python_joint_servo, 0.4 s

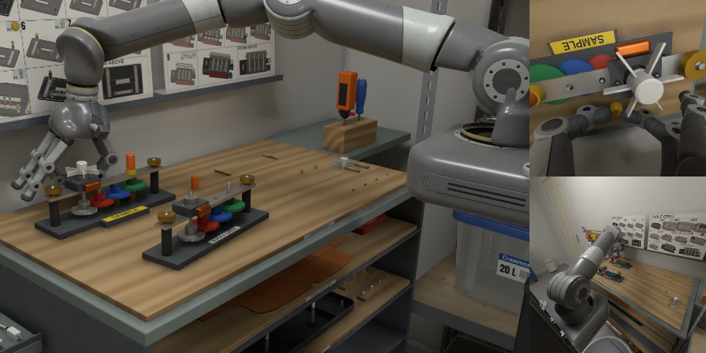R joints -11 71 33 44 -56 76 -59, 788 304 951, 12 5 -99, 30 95 8, 13, tips 0 -21 158, 30 107 171, 0 15 160, -30 106 172. Torso joints 835. Base. Camera -183 1071 1375, 53 -79 -32, -82 -57 4
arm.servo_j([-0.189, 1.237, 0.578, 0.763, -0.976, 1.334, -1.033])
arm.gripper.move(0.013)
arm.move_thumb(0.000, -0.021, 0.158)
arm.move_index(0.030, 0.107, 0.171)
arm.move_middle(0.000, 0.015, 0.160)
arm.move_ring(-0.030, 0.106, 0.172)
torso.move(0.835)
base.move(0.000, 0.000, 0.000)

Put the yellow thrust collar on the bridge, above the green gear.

arm.servo_j([-0.091, 1.035, 0.644, 0.993, -0.958, 1.355, -1.200])
arm.gripper.move(0.000)
arm.move_thumb(0.000, -0.014, 0.155)
arm.move_index(0.030, 0.098, 0.175)
arm.move_middle(0.000, 0.005, 0.155)
arm.move_ring(-0.030, 0.109, 0.170)
